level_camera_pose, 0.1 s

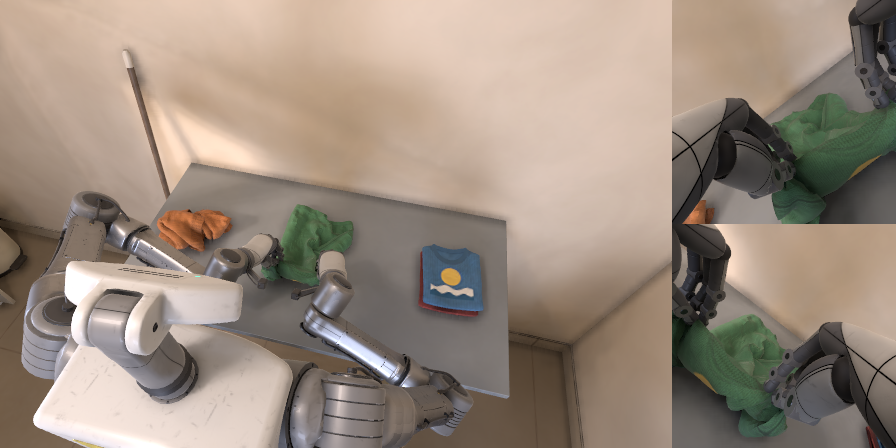R -17 985 593, -5 97 24, 5 -23 97, 0, tips 19 50 132, 32 58 135, 7 60 136, -11 52 132. L -162 988 637, 15 97 19, -38 23 -90, 0, tips 19 -54 131, 26 -65 137, 6 -58 134, -11 -54 131. Base. Camera 1104, 1 79 62, 100 -1 0
R496746398495597524505477597000t500500500i500500500m500500500r500500500 L459747409515597519462523410000t500500500i500500500m500500500r500500500 B500500500

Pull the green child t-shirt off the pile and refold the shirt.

R494752393494598519505481598000t503528484i489482491m499486493 L458752405514598515462519409000t502477486i495526488m500508495
